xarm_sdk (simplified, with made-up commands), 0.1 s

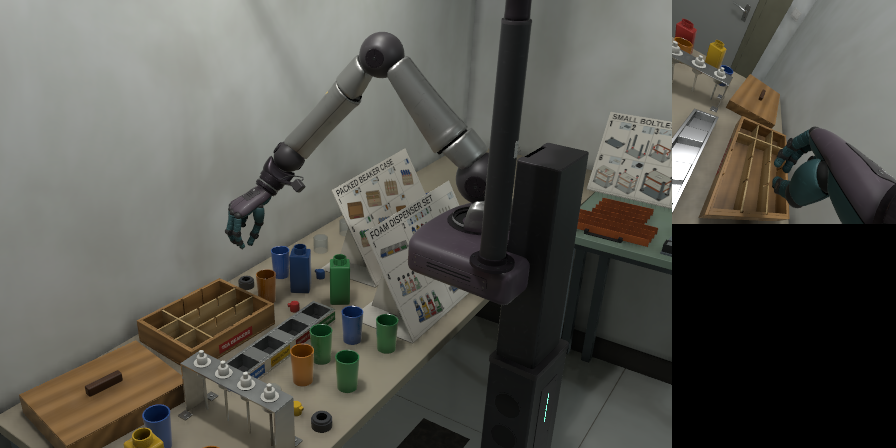R 547 276 236, 5 10 -99, 29 95 11, 11, tips 15 34 124, 24 60 125, 6 60 125, -10 40 66, -22 39 60. Base. Camera -637 1313 1026, 59 -68 -43, -76 -65 0
arm.set_servo_cartesian([547.0, 276.4, 236.2, 173.4, 1.0, 162.8])
arm.set_gripper_position(99)
arm.move_thumb(14.9, 33.7, 124.0)
arm.move_index(24.2, 59.8, 125.2)
arm.move_middle(6.3, 60.1, 125.1)
arm.move_ring(-9.7, 40.4, 65.7)
arm.move_little(-21.6, 38.5, 59.7)
base.move(0.0, 0.0, 0.0)

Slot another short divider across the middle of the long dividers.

arm.set_servo_cartesian([530.7, 209.7, 252.5, 174.0, 0.9, 152.3])
arm.move_thumb(14.8, 33.5, 124.1)
arm.move_index(24.1, 59.4, 125.3)
arm.move_middle(7.2, 60.0, 125.1)
arm.move_ring(-9.8, 40.1, 65.3)
arm.move_little(-21.4, 38.6, 59.7)
base.move(-0.1, 0.0, 0.0)
